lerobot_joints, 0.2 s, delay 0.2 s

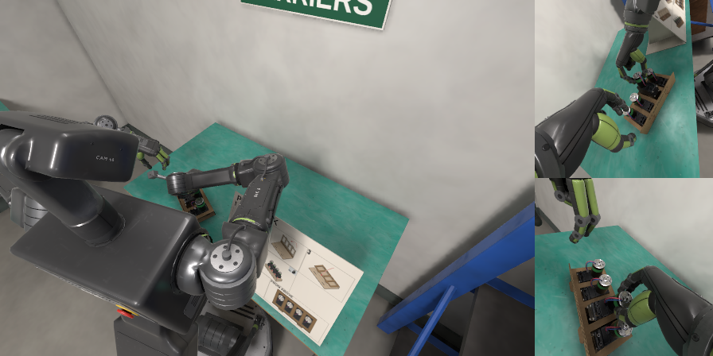R joints 79 -2 -105 105 -147 82 -64, 382 153 916, 3 22 -98, 100 8 5, 25, tips 14 26 124, 24 66 125, 6 68 125, -10 43 56, -22 42 51. L joints 47 79 -50 109 109 -64 -50, 398 312 982, 0 0 -100, -34 94 0, 44, tips 15 -17 124, 24 -76 125, 6 -76 125, -10 -41 66, -21 -39 59. Torso joints 465. Base. Camera -79 -357 1675, 60 25 -76, 33 -94 -5
{"right_j1.pos": 79.0, "right_j2.pos": -1.6, "right_j3.pos": -104.5, "right_j4.pos": 105.3, "right_j5.pos": -146.7, "right_j6.pos": 82.3, "right_j7.pos": -64.1, "right_grip.pos": 26, "right_thumb_x.pos": 14.2, "right_thumb_y.pos": 26.4, "right_thumb_z.pos": 124.0, "right_index_x.pos": 23.5, "right_index_y.pos": 65.6, "right_index_z.pos": 125.4, "right_middle_x.pos": 5.7, "right_middle_y.pos": 67.8, "right_middle_z.pos": 125.2, "right_ring_x.pos": -9.8, "right_ring_y.pos": 43.1, "right_ring_z.pos": 56.2, "right_little_x.pos": -21.8, "right_little_y.pos": 41.5, "right_little_z.pos": 50.9, "left_j1.pos": 46.7, "left_j2.pos": 79.1, "left_j3.pos": -49.6, "left_j4.pos": 108.7, "left_j5.pos": 109.3, "left_j6.pos": -64.1, "left_j7.pos": -49.8, "left_grip.pos": 46, "left_thumb_x.pos": 15.0, "left_thumb_y.pos": -17.0, "left_thumb_z.pos": 124.3, "left_index_x.pos": 23.8, "left_index_y.pos": -75.9, "left_index_z.pos": 125.4, "left_middle_x.pos": 5.9, "left_middle_y.pos": -76.1, "left_middle_z.pos": 125.5, "left_ring_x.pos": -9.6, "left_ring_y.pos": -40.8, "left_ring_z.pos": 65.5, "left_little_x.pos": -21.4, "left_little_y.pos": -39.0, "left_little_z.pos": 59.2, "t1.pos": 465.2, "forward.pos": 0.0, "left.pos": 0.0, "turn_left.pos": 0.0}

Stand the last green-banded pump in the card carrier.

{"right_j1.pos": 76.5, "right_j2.pos": -0.8, "right_j3.pos": -104.1, "right_j4.pos": 104.7, "right_j5.pos": -148.1, "right_j6.pos": 82.9, "right_j7.pos": -66.4, "right_grip.pos": 11, "right_thumb_x.pos": 16.1, "right_thumb_y.pos": 50.4, "right_thumb_z.pos": 116.0, "right_index_x.pos": 21.7, "right_index_y.pos": 52.9, "right_index_z.pos": 121.4, "right_middle_x.pos": 5.5, "right_middle_y.pos": 54.8, "right_middle_z.pos": 120.2, "right_ring_x.pos": -9.9, "right_ring_y.pos": 43.3, "right_ring_z.pos": 56.1, "right_little_x.pos": -21.4, "right_little_y.pos": 41.5, "right_little_z.pos": 50.9, "left_j1.pos": 46.7, "left_j2.pos": 79.0, "left_j3.pos": -49.6, "left_j4.pos": 108.6, "left_j5.pos": 109.3, "left_j6.pos": -64.2, "left_j7.pos": -49.8, "left_grip.pos": 46, "left_thumb_x.pos": 15.6, "left_thumb_y.pos": -17.3, "left_thumb_z.pos": 124.3, "left_index_x.pos": 23.8, "left_index_y.pos": -76.0, "left_index_z.pos": 125.4, "left_middle_x.pos": 5.9, "left_middle_y.pos": -76.2, "left_middle_z.pos": 125.4, "left_ring_x.pos": -9.7, "left_ring_y.pos": -40.8, "left_ring_z.pos": 65.7, "left_little_x.pos": -21.2, "left_little_y.pos": -39.0, "left_little_z.pos": 59.2, "t1.pos": 465.4, "forward.pos": 0.0, "left.pos": 0.0, "turn_left.pos": 0.0}
